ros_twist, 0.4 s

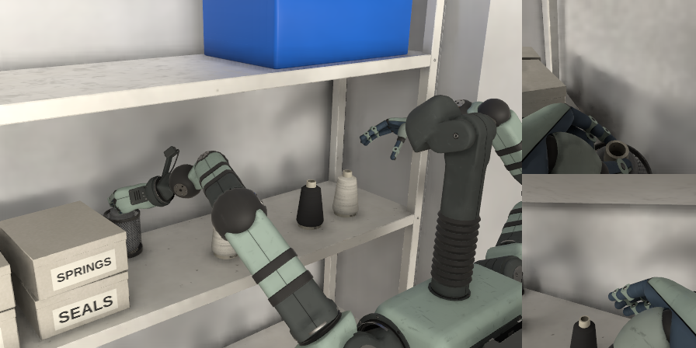R 429 -236 228, 16 75 -64, 97 -1 23, 81, tips 13 -10 103, 18 89 104, 3 90 105, -11 90 102. L 705 299 123, 81 -13 -57, -18 -98 -3, 7, tips 14 -29 104, 13 -59 105, 5 -37 53, -9 -36 47. Camera -401 748 599, 75 -57 -33, -60 -80 0

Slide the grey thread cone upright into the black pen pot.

right_twist: {linear: {x: 0.001, y: 0.000, z: 0.000}, angular: {x: 0.00, y: 0.00, z: 0.00}}
right_gripper: {position: 0.081}
right_thumb: {thumb_x: 0.000, thumb_y: 0.000, thumb_z: 0.000}
right_index: {index_x: 0.000, index_y: 0.000, index_z: 0.000}
right_middle: {middle_x: 0.000, middle_y: 0.000, middle_z: 0.000}
right_ring: {ring_x: 0.000, ring_y: 0.000, ring_z: 0.000}
left_twist: {linear: {x: -0.046, y: 0.005, z: 0.033}, angular: {x: 0.00, y: 0.00, z: 0.00}}
left_gripper: {position: 0.010}
left_thumb: {thumb_x: 0.000, thumb_y: 0.010, thumb_z: 0.002}
left_index: {index_x: -0.001, index_y: -0.010, index_z: 0.002}
left_middle: {middle_x: 0.000, middle_y: 0.000, middle_z: 0.000}
left_ring: {ring_x: 0.000, ring_y: 0.000, ring_z: 0.000}
